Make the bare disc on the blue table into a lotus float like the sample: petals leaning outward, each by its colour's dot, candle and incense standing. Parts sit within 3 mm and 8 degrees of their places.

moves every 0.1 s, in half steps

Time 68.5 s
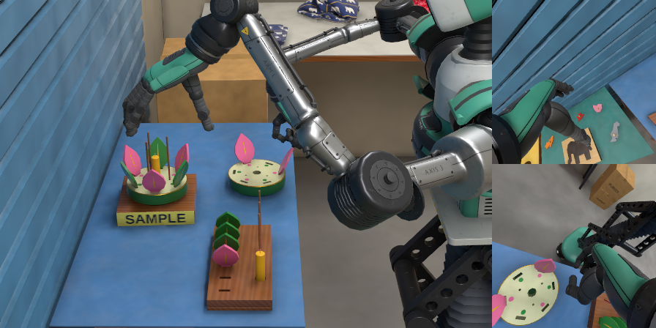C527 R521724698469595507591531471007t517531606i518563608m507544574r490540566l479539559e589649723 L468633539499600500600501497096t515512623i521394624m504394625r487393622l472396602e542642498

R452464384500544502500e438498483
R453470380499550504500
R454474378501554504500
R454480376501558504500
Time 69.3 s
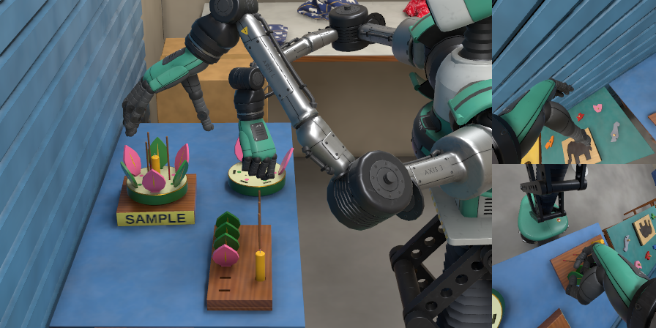C527 R501716648482593533540538417007t517531606i518563608m507544574r490540566l479539559e558650709 L467633539499600500600501497096t515512623i521394624m504394625r487393622l472396602e542642498

R457510373503558505500
R456516375501556504500
R456522377502552502500
R457530381502544502500e439512400
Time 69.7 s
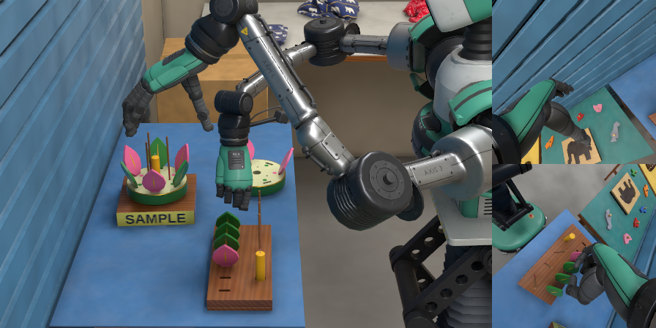C527 R492720622495591540505541409007t517531606i518563608m507544574r490540566l479539559e543652691 L467633539499600500600501497096t515512623i521394624m504394625r487393622l472396602e542642498

R458536385504536503500e448512395
R463540401502526502500e461518402
R471544423
R479540453500504502500
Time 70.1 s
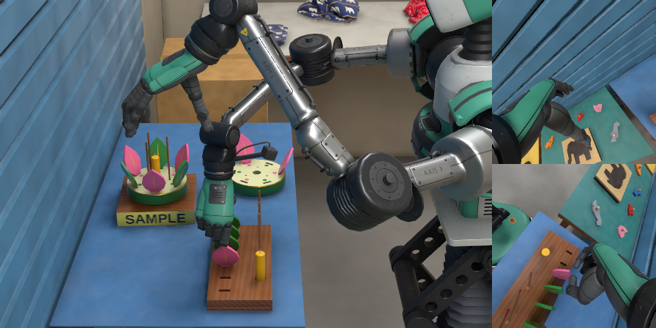C527 R485728602501591542491542410007t517531606i518563608m507544574r490540566l479539559e534656671 L467633539499600500600501497096t515512623i521394624m504394625r487393622l472396602e542642498

R489534483
R496524501
R499514506
hold
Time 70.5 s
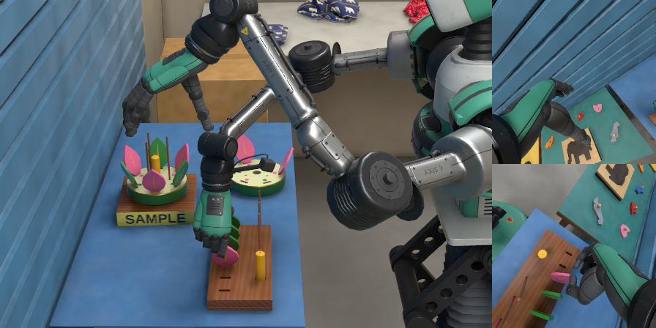C527 R484732602501591542490542410007t517531606i518563608m507544574r490540566l479539559e533659667 L467633539499600500600501497096t515512623i521394624m504394625r487393622l472396602e542642498

hold
hold
R498520510500500502500
R498540520
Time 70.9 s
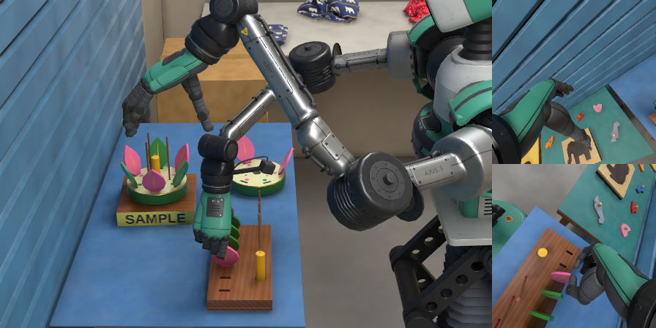C527 R484735603500591542490542410007t517531606i518563608m507544574r490540566l479539559e534660668 L467633539499600500600501497096t515512623i521394624m504394625r487393622l472396602e542642498

R498542522
R499532516
R500520508
R501510504
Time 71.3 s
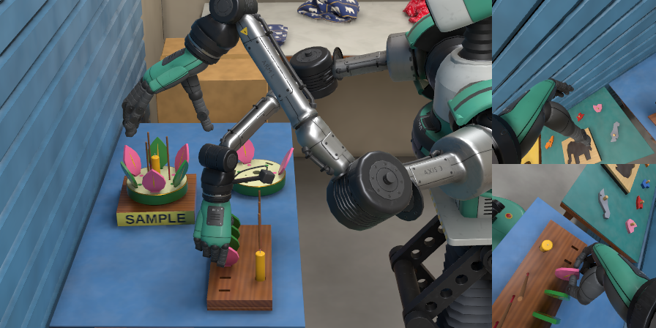C527 R484741606500591542490542410007t517531606i518563608m507544574r490540566l479539559e535663669 L467633539499600500600501497096t515512623i521394624m504394625r487393622l472396602e542642498

hold
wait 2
R500500500t500504500i500495500
hold
Ri501495500
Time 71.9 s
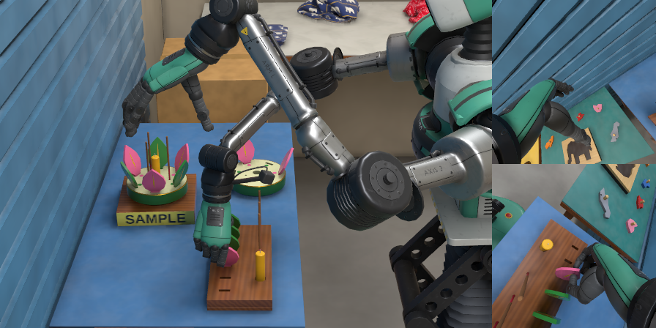C527 R484741606500591542490542410003t517534606i518559608m507544574r490540566l479539559e535663669 L467633539499600500600501497096t515512623i521394624m504394625r487393622l472396602e542642498

Rt501502500i501495500
Ri501495500
Ri500495500
Rt500498500i500500499
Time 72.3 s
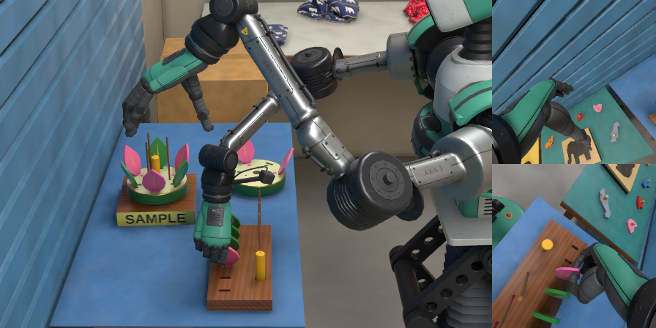C527 R484741606500591542490542410000t518535606i519554608m507544574r490540566l479539559e535663669 L467633539499600500600501497096t515512623i521394624m504394625r487393622l472396602e542642498

Rt500505497i501495496m500500499r500500499l500500499
Rt501512494i502490493m500500497r500500497l500500497
Rt502516491i503486491
R502494500t502514492m500500497r500500497
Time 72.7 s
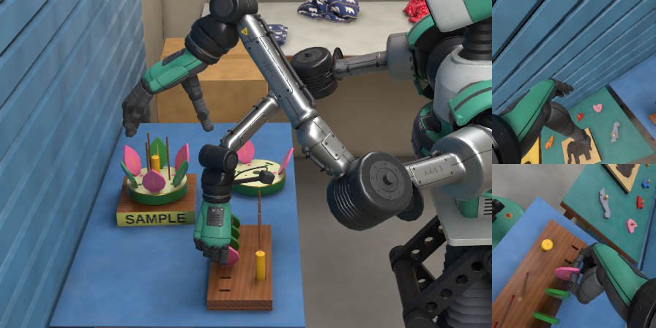C527 R484741606500591542490542410000t518537605i520553607m507544571r490540563l479539557e535663669 L467633539499600500600501497096t515512623i521394624m504394625r487393622l472396602e542642498

R502488500t502515491i502485490m500500497r500500497l501501498
R500476500m500500497l501501498
R500466500m500500497r500500497l501501498e497478505
R493452494m500500497r500500497l500500498
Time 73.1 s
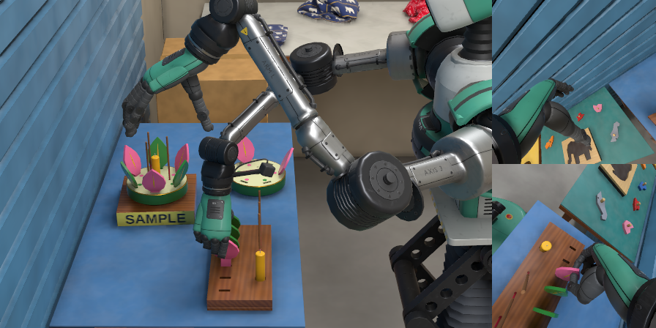C527 R484736606500591542490542410000t517537606i519553608m507544568r490540560l479540554e535661670 L467633539499600500600501497096t515512623i521394624m504394625r487393622l472396602e542642498

R479442481
R460432477m500500497r500501497l500500498
R436420485498504498500
R432426521496508497500
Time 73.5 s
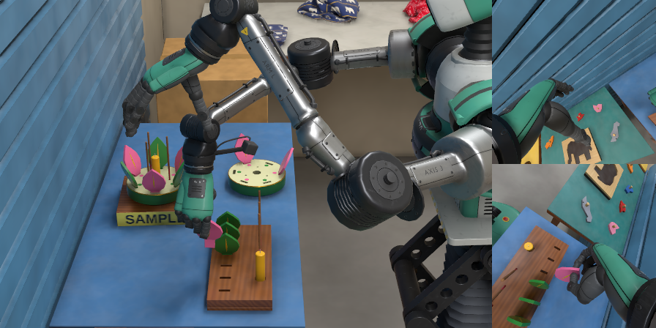C527 R473721603502591541488541409000t517537606i519553608m507544564r490541557l479540552e532656664 L467633539499600500600501497096t515512623i521394624m504394625r487393622l472396602e542642498

R446444573493510496500m500501498r500501499l500501499
R468466616489514496500e514488572
R487482634485518493500e527494595
R502494639485520493500r499502499e536502601
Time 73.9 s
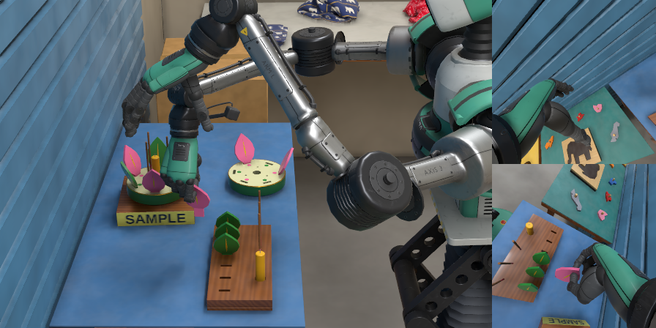C527 R468715627509594532480533408000t517537606i519553608m507545563r490541557l478541551e535653675 L467633539499600500600501497096t515512623i521394624m504394625r487393622l472396602e542642498

R511504637483522492500e545510599
R517506634483524492500e551514592
R522510633481524492500e556512585
R528512634481524492500e562508578
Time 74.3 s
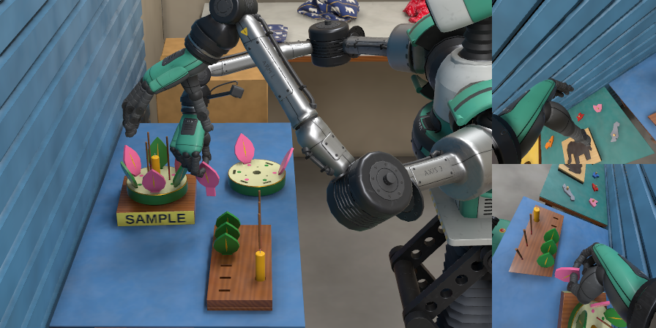C527 R473717654518597517465522409000t517537606i519553608m507545563r490543556l478541551e546655695 L467633539499600500600501497096t515512623i521394624m504394625r487393622l472396602e542642498

R532514633481524494500
R534514632482522496500
R537518630482520496500
R539518628484520497500
